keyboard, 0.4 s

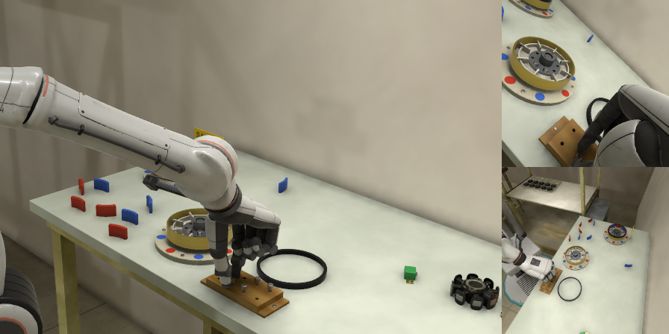R -10 649 1090, 0 100 0, 47 0 88, 3, tips 22 49 176, 23 84 178, 9 62 105, -14 57 94, -30 56 84. Base. Camera 1544, 1 37 93, 100 -4 0

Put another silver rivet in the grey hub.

> f4 x3 thumb 0 3 0 index 0 -3 0
